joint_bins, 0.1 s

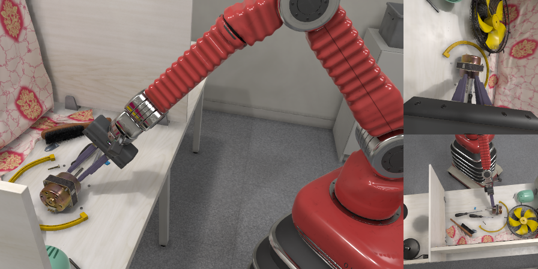R joints 38 36 103 -73 -2 -7, 610 -453 89, 55 -38 -74, 47 -60 65, 22. Camera 766 279 715, -49 -66 -57, -83 56 7

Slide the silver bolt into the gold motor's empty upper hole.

131 122 134 116 126 138 114
